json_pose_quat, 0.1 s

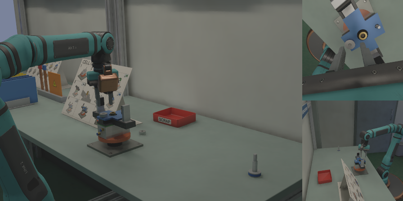R 382 121 188, 1 0 -100, 94 -35 1, 36. Camera -416 -1111 584, 62 74 -26, 76 -65 -4
{"arm": {"position": [0.382, 0.121, 0.188], "rotation": [0.001, 0.821, 0.571, 0.002], "gripper": 0.036}}

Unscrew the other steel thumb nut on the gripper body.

{"arm": {"position": [0.372, 0.120, 0.160], "rotation": [-0.002, 0.831, 0.557, -0.001]}}
